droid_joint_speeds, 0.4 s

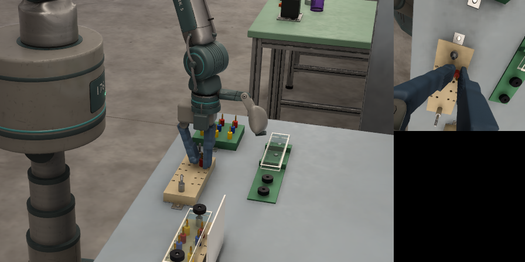R joints 33 51 105 1 23 65, 484 -289 38, 2 -1 -100, 99 -14 2, 10. Torso joints 313. Camera 601 -1638 752, -9 90 -43, 99 11 3

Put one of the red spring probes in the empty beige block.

[-0.01, 0.00, -0.01, -0.02, 0.02, 0.02, 0.72, 0.000]
